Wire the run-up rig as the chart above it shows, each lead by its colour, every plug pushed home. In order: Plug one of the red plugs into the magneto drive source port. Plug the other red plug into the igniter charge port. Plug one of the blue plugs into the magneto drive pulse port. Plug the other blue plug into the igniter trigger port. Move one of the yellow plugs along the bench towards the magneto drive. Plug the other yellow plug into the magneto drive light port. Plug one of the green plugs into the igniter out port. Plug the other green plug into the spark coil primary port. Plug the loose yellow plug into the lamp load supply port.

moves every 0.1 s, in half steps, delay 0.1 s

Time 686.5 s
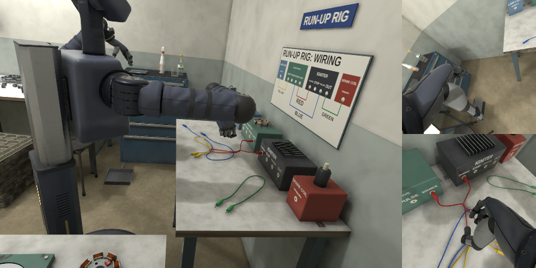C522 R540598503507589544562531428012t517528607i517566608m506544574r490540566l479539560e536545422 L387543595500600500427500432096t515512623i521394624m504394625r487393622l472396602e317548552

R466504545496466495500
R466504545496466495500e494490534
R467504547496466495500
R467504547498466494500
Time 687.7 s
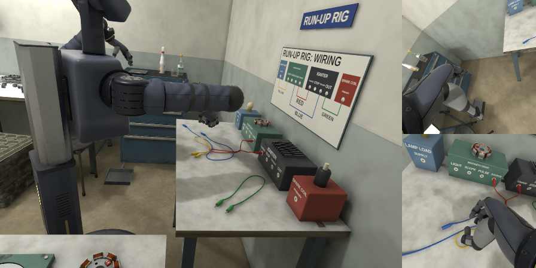C522 R517601534487593535598516492012t517528607i517566608m506544574r490540566l479539560e530543445 L387543595500600500427500432096t515512623i521394624m504394625r487393622l472396602e317548552

R466504545502466493500
R466504545502466493500
R467504547502468495500
R466504545504468494500
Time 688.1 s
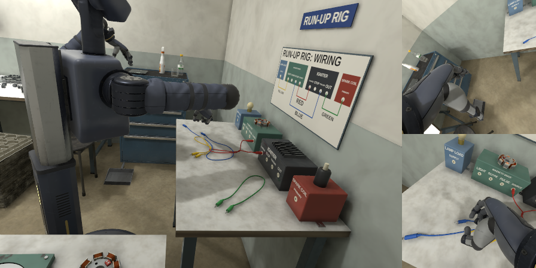C522 R509602544484593532598511518012t517528607i517566608m506544574r490540566l479539560e527543451 L387543595500600500427500432096t515512623i521394624m504394625r487393622l472396602e317548552

R466504545504466494500
R466504545504466494500
R466504545504466494500
R466504545504466494500
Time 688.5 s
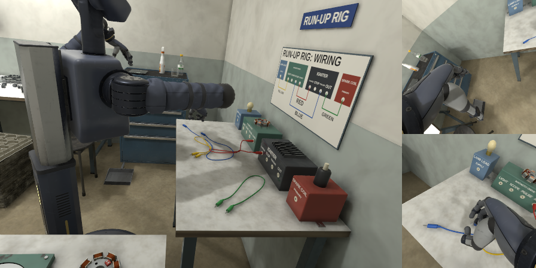C522 R501604554480593529590506543012t517528607i517566608m506544574r490540566l479539560e524544457 L387543595500600500427500432096t515512623i521394624m504394625r487393622l472396602e317548552

R468506545505468496500
R470512539505472496500
R476520531505478496500
R484528519504486499500
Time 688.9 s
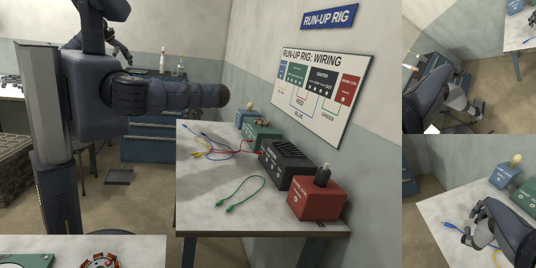C522 R494606565477594527577501564012t517528607i517566608m506544574r490540566l479539560e520546463 L387543595500600500427500432096t515512623i521394624m504394625r487393622l472396602e317548552

R495530508502492499500
R499520503
R500506500
hold
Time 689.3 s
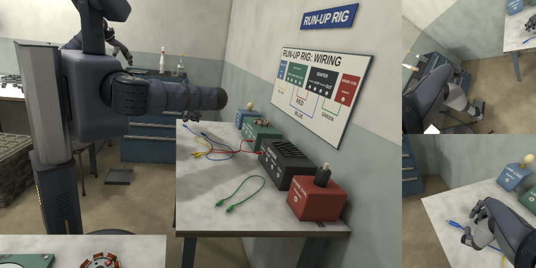C522 R493611566476593526574500567012t517528607i517566608m506544574r490540566l479539560e519549464 L387543595500600500427500432096t515512623i521394624m504394625r487393622l472396602e317548552

hold
R493512509
R486524518500502500500
R483528522
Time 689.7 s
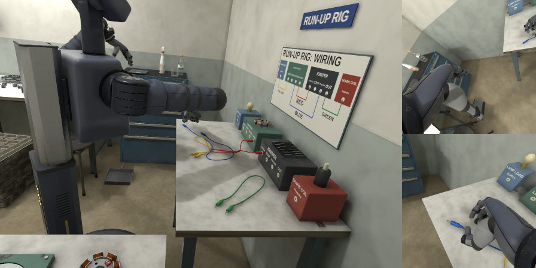C522 R492613567476593527575500567012t517528607i517566608m506544574r490540566l479539560e518550465 L387543595500600500427500432096t515512623i521394624m504394625r487393622l472396602e317548552

R482526520500502500500
R486526514
R494528507
R497524503
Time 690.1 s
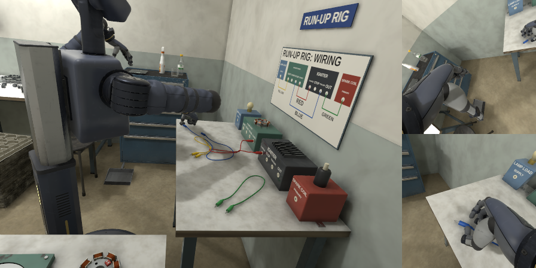C522 R488619571476593527575500566012t517528607i517566608m506544574r490540566l479539560e514554470 L387543595500600500427500432096t515512623i521394624m504394625r487393622l472396602e317548552

R500518500
R500510500
R500506500
hold
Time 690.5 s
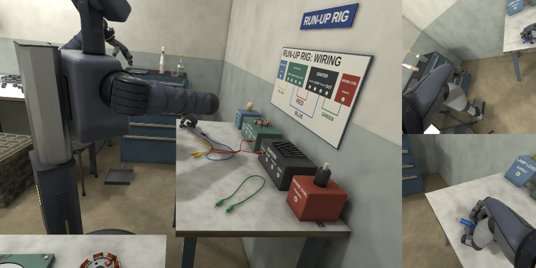C522 R488622571476593527575500566012t517528607i517566608m506544574r490540566l479539560e512556470 L387543595500600500427500432096t515512623i521394624m504394625r487393622l472396602e317548552

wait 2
Rt500505500i501495500
hold
Ri500495500
Ri500495500
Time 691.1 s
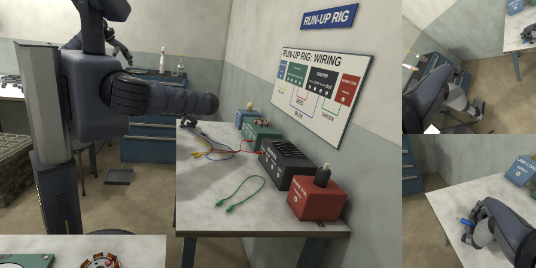C522 R488622571476593527575500566006t517532607i518563608m506544574r490540566l479539560e512556470 L387543595500600500427500432096t515512623i521394624m504394625r487393622l472396602e317548552

Rt500501500i500495500
Rt500502500i501495500
Rt500503500i501495500
Rt500501498i500498498
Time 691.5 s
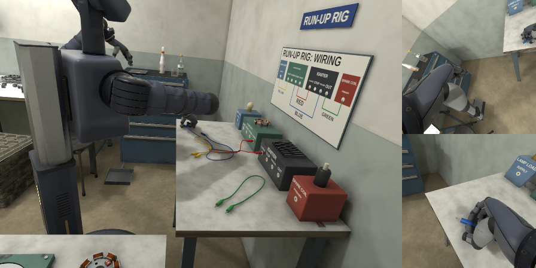C522 R488622571476593527575500566002t517534607i518557608m507544574r490540566l479539560e512556470 L387543595500600500427500432096t515512623i521394624m504394625r487393622l472396602e317548552

Rt501505496i501494495m500500498r500500498l500501498
Rt502510494i502490493m500500497r500500497l501500497
R500496500t502511494i502490494m500500497r500500497l501501497
R500488500t501512494i502489494m500500497r500500497l501501497
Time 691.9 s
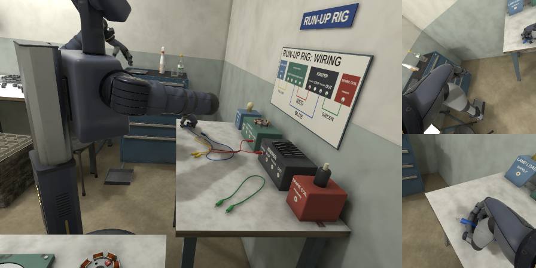C522 R488622571476593527575500566000t518535605i519556607m507544572r490540564l479539558e512556470 L387543595500600500427500432096t515512623i521394624m504394625r487393622l472396602e317548552

R500478500t501512495m500500497r500500497
R500472500i502488494m500500497r500500497l500500498
R499468498t501510495i499490494m500500497r500500497l500500498
R501462497t501506497i500493496m500500497l500500498
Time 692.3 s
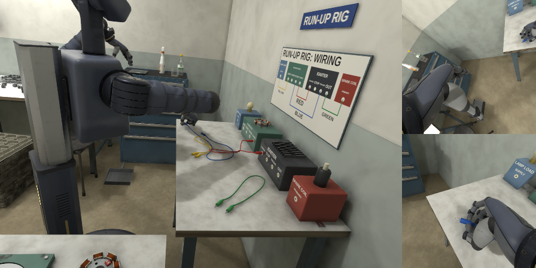C522 R488618572477593527575500566000t518535606i520556608m507544568r490540561l479540555e513554470 L387543595500600500427500432096t515512623i521394624m504394625r487393622l472396602e317548552

R502468499m500500497r500501497l500501498
Rm500500497l500501498
Rm500501498
R500500500m500501498r499501499l500501499
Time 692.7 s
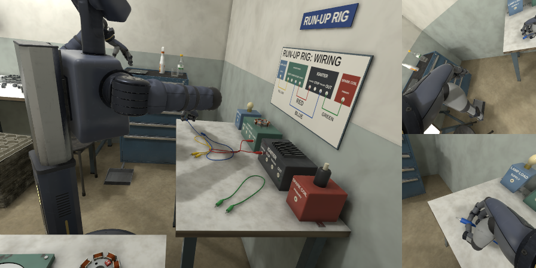C522 R488612571477593527575500566000t518535606i519556608m507544565r490541557l479541552e514551470 L387543595500600500427500432096t515512623i521394624m504394625r487393622l472396602e317548552

hold
hold
R510480494499510503500t501507497r500501499
R522464485497520503500i501492495
R529460480497526503500
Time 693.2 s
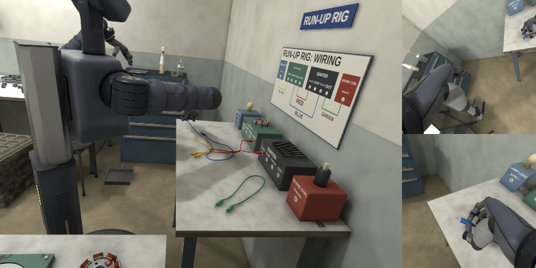C522 R489611571477593527577501563000t518535606i519556608m507545563r490542556l478542551e514550469 L387543595500600500427500432096t515512623i521394624m504394625r487393622l472396602e317548552

R532464477495530504500t501508496
R534476478495532504500
R534490476495534504500t501509495i502491494
R533498474496534506500t501510495i502490494
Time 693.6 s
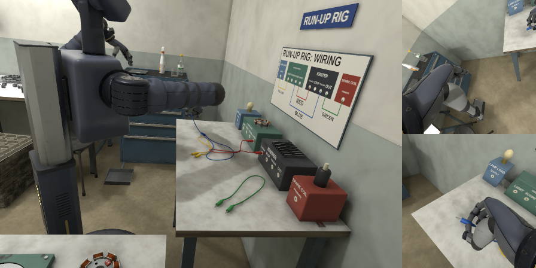C522 R496603566480593530589505545000t518535606i519556608m507545563r490543556l478542551e516545468 L387543595500600500427500432096t515512623i521394624m504394625r487393622l472396602e317548552

R534500476496534506500
R534502476496534506500
R533502474496534506500
R533502474496534506500
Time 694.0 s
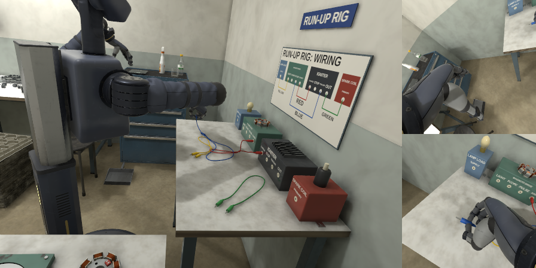C522 R505603560484593532598511517000t518535606i519556608m507545563r490543556l478542551e518545466 L387543595500600500427500432096t515512623i521394624m504394625r487393622l472396602e317548552

R533500474498534507500
R531500475498534507500
R534502476498534507500
R534502476500532506500
